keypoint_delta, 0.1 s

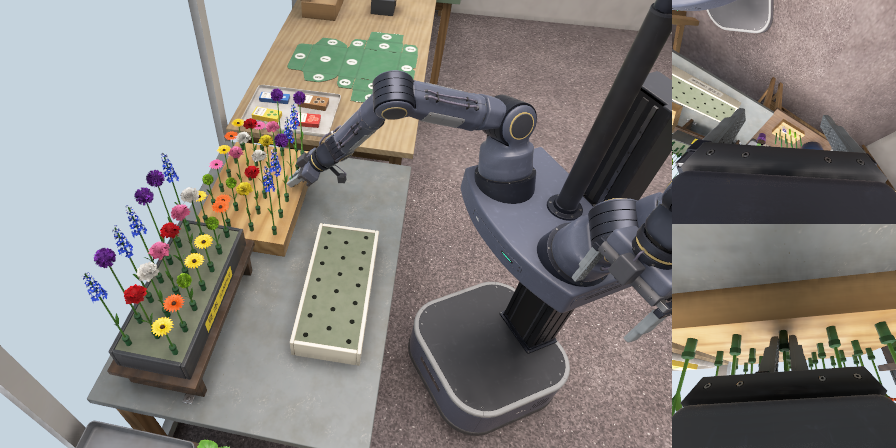R -128 1094 1140, -66 74 13, -20 0 -98, 14. L 437 679 431, -17 98 -7, 37 0 -93, 110. Base. Camera 1914, 1 75 66, 100 -1 0

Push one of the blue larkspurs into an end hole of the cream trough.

R499501501500499495501499504 L500500500 B500500500
